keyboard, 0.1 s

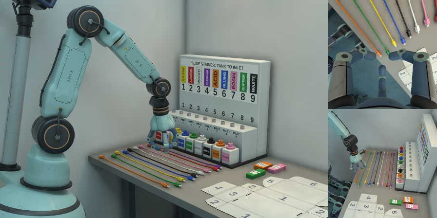R 2 481 1493, 9 99 8, 92 -5 -38, 32, tips 0 -24 133, 20 12 133, -21 12 133. Base. Camera 610, 0 21 98, 100 0 0

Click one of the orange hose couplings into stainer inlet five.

> a1 f3 s2
